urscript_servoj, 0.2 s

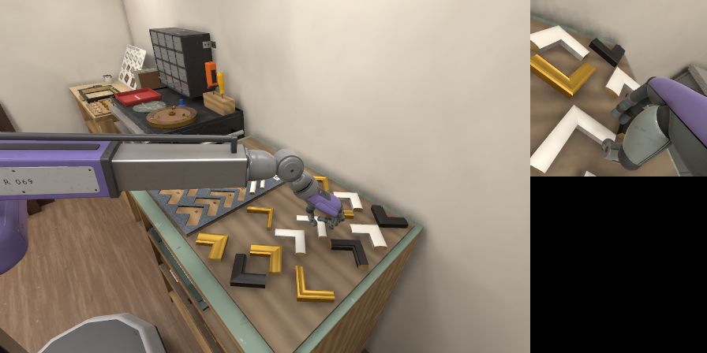R joints 27 84 245 -12 -48 20, 792 -388 60, 1 -1 -100, 75 -67 2, 32, tips 15 24 122, 23 71 123, 6 71 123, -8 31 79, -18 32 71. Torso joints 693. Base. Camera 327 -711 590, 51 65 -57, 79 -61 1
servoj([0.4654, 1.4694, 0.245, -0.2115, -0.8346, 0.3555])
rq_move(169)
set_thumb([0.015, 0.024, 0.122])
set_index([0.023, 0.071, 0.123])
set_middle([0.006, 0.071, 0.123])
set_ring([-0.008, 0.031, 0.079])
set_little([-0.018, 0.032, 0.071])
set_torso([0.693])
set_base([0.000, 0.000, 0.0000])

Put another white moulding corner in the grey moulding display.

servoj([0.4683, 1.4603, 0.246, -0.2174, -0.8222, 0.3582])
rq_move(168)
set_ring([-0.008, 0.031, 0.078])
set_base([0.000, 0.000, -0.0001])
